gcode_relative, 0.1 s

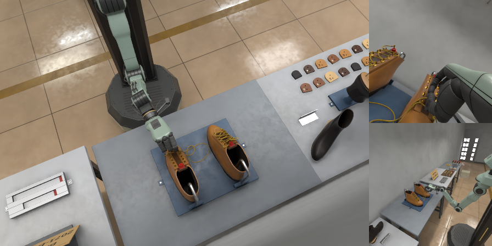R 735 123 131, 67 25 -70, 69 12 71, 0, tips 22 48 129, 26 63 131, 8 54 76, -14 52 67. Camera 1082 100 1236, -38 8 -92, 23 97 -2

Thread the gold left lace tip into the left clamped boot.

G91 G1 X-1.9 Y0.1 Z-4.0 A1.9 B2.3 C2.2 S0.6
